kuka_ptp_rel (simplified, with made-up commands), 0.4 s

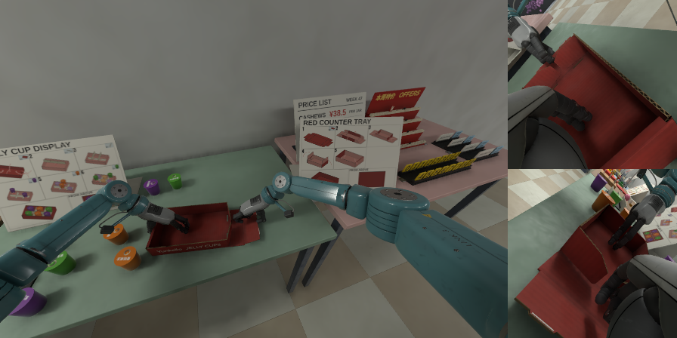R joints 72 19 -91 61 115 -47 -69, 514 -25 815, 0 11 -99, -2 99 11, 32, tips 17 13 108, 16 76 108, 6 44 75. L joints 51 41 -49 69 91 -74 -78, 503 267 820, 1 4 -100, -3 100 4, 96, tips 16 9 123, 21 -106 124, 4 -103 125. Torso joints 320. Base. Camera 146 -10 1386, 77 -7 -64, -9 -100 0

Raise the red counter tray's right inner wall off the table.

R: PTP_REL {A1 -0.62, A2 3.13, A3 1.25, A4 1.81, A5 -0.07, A6 -1.09, A7 -1.33}
R: GRIP(21.6)
R: SET_thumb({thumb_x -1.0, thumb_y 3.0, thumb_z -1.6})
L: PTP_REL {A1 -0.06, A2 0.43, A3 0.15, A4 0.29, A5 0.10, A6 -0.19, A7 -0.06}
L: SET_middle({middle_x 0.4, middle_y -2.5, middle_z -0.1})
SET_base({forward 0.0, left 0.3, turn_left 0.07})
